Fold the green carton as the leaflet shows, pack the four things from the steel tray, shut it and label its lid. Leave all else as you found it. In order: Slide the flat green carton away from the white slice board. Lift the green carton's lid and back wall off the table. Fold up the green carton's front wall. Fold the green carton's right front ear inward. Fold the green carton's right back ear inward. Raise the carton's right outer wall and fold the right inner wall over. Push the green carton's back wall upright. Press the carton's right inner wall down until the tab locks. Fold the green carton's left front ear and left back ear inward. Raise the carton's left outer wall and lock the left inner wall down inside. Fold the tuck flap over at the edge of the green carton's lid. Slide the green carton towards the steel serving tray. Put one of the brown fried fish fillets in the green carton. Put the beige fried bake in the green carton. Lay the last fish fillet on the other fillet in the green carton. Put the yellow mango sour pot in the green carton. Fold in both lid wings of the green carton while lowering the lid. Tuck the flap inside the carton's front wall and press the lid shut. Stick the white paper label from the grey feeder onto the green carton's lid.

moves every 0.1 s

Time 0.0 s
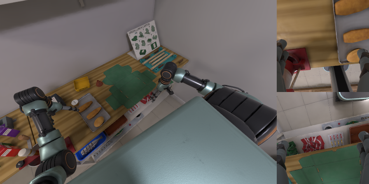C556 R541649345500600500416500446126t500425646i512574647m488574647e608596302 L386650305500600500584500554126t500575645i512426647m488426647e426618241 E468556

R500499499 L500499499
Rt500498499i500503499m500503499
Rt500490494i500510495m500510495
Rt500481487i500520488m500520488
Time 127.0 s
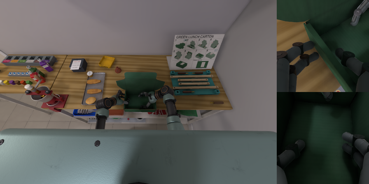C562 R507685329428570500491491599070t500457645i512543647m488545646e552628252 L475679334542573554579500439037t500533644i512475646m488482646e453627224 E501562

Lt500498501i500498500
L500499501t500495501
hold
Lt500497500
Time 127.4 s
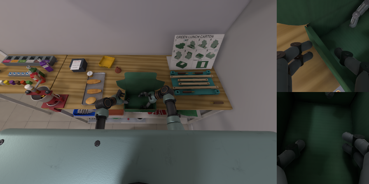C562 R507685329428570500491491599070t500457645i512543647m488545646e552628252 L475677334542573554579500439039t500529646i512473646m488473647e453627224 E501562

hold
hold
hold
L499502500
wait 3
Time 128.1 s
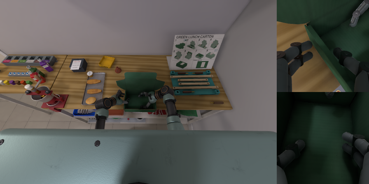C562 R507685329428570500491491599070t500457645i512543647m488545646e552628252 L475678334542573554579500439038t500528646i512473646m488473647e453627223 E501562

L499480493501501500500t500501500i500499500m500499500
L499462485503504500500t500504500i500496500m500495500
L498459485507508500500t500512500i500488500m500487500
L497470490510511500500t500520500i500480500m500480500
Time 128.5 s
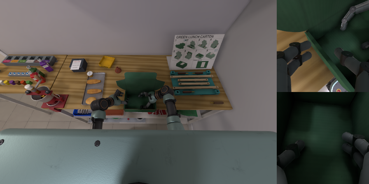C562 R507685329428569500491491599070t500457645i512543647m488545646e552628252 L475666329544570555576504435046t500532646i512469646m488469647e452626218 E501562

L496476494512514500500t500521500i500479500m500479500
L496481496512514501500
L496482498512514501500
L496483499512514500500
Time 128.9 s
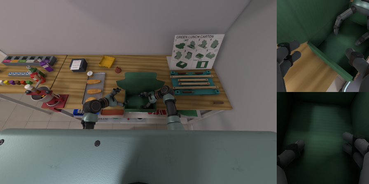C562 R507685329428570500491491599070t500457645i512543647m488545646e552628252 L474656326555561557561517423086t500552646i512449646m488449647e441625214 E501562

L495483501512514500500
L495484502512514500500
L495485505512513500500
L494486508512514500500
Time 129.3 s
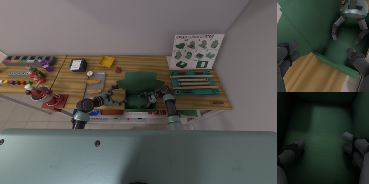C562 R507685329428570500491491599070t500457645i512543647m488545646e552628252 L472649327566552555545532416088t500553646i512448646m488448647e426624216 E501562

L494486510512514501500
L494486512512514501500
L494486513512513500500
L494487513512513500500
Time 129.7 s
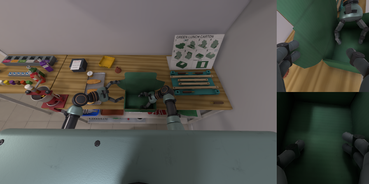C562 R507685329428570500491491599070t500457645i512543647m488545646e552628252 L470643331576543549527547416088t500553646i512448646m488448647e414622224 E501562

L495488514512514501500
L495489515512514501500
L496491516512513500500
L497493517512514500500
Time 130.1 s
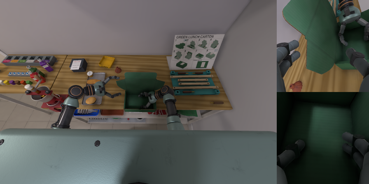C562 R507685329428570500491491599070t500457645i512543647m488545646e552628252 L468638336584536540511562422088t500553646i512448646m488448647e409622235 E501562

L498495519512514501500
L499497520512514501500
L501498521513513501500
L505498520513513501500
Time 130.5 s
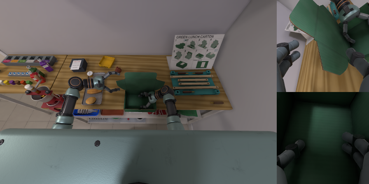C562 R507685329428570500491491599070t500457645i512543647m488545646e552628252 L467636344591531528495575434088t500553646i512448646m488448647e412623248 E501562

L514499518511512501500
L524499515510510500500
L533500509508506500500
L535501502506502501500
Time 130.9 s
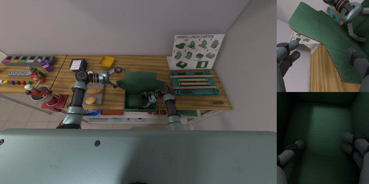C562 R507685329428570500491491599070t500457645i512543647m488544646e552628251 L476636349594527519486584448088t500553646i512448646m488448647e423624259 E501562

L524501498510501500500
L508500497515501499500
L499501496518501499500
L498501496519502499500
